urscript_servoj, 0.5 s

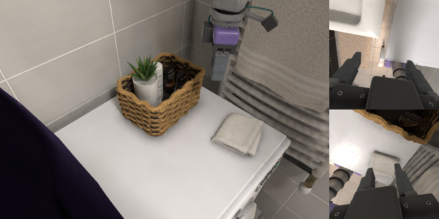R joints 4 41 9 78 -28 66 -23, 543 -196 222, -1 0 -100, 63 -77 -1, 44. L joints 3 28 -2 79 -20 73 1, 506 281 301, 0 0 -100, 0 -100 0, 94. Torso joints 300. Camera 286 248 587, 49 -50 -72, -71 -70 0
servoj([0.0654, 0.7091, 0.1592, 1.3593, -0.4969, 1.1583, -0.4083]) # right
rq_move(136) # right
servoj([0.0539, 0.4875, -0.0305, 1.3745, -0.3511, 1.2684, 0.0223]) # left
rq_move(0) # left
set_torso([0.300])

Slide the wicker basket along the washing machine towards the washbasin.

servoj([0.0712, 0.8802, 0.2274, 1.1333, -0.5598, 1.2290, -0.7815]) # right
servoj([0.0548, 0.4871, -0.0306, 1.3747, -0.3508, 1.2684, 0.0214]) # left
